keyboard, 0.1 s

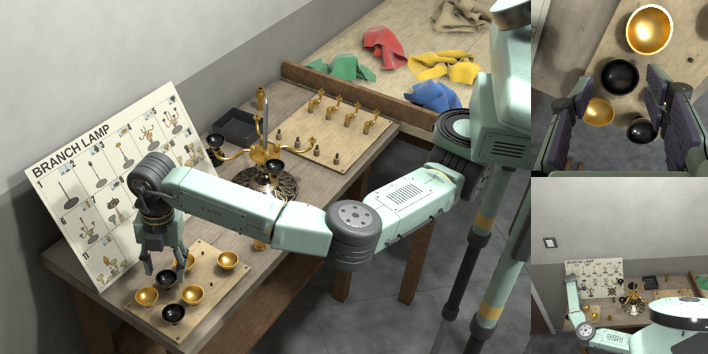R -190 920 802, 0 100 0, 100 0 -9, 55. Base. Camera 981, 1 64 77, 100 -2 0

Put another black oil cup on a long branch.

> f6
